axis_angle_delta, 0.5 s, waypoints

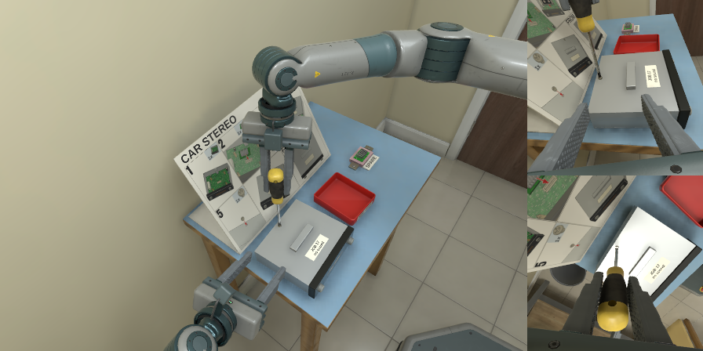R 686 34 203, -8 20 -98, -93 -36 1, 33. L 639 169 102, 10 -88 -47, -99 -11 0, 70. Base. Camera 406 423 815, 40 -50 -77, -82 -56 -7

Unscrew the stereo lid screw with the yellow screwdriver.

right position: 0.2 0.4 -0.2; rotation: 0.00 0.00 1.00 56.3; gripper: 2.3
left position: -0.1 0.1 0.0; rotation: -0.16 -0.77 0.62 0.1
base: 0.0 0.0 0.0
